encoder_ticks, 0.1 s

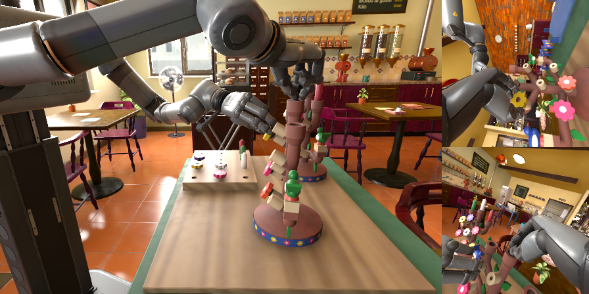R joints 72 17 -33 52 86 -48 -19, 752 96 318, 7 55 -83, 61 64 47, 0, tips 15 41 123, 24 51 125, 6 52 123, -13 41 61. L joints 18 34 -29 104 1 -25 -11, 685 147 225, 85 13 -51, -39 81 -43, 29, tips 16 -22 123, 26 -70 125, 6 -64 124, -14 -43 56. Torso joints 712. Base. Camera 825 -410 369, -41 86 -31, 91 42 -2
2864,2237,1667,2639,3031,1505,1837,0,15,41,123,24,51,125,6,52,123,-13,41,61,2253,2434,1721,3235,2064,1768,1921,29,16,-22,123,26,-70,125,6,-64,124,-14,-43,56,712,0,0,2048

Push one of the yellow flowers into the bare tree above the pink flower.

2873,2218,1669,2585,3044,1500,1810,0,16,42,122,24,49,124,6,49,124,-14,41,60,2252,2435,1721,3236,2064,1768,1921,14,19,-47,116,25,-56,121,6,-54,120,-13,-42,56,711,0,0,2048
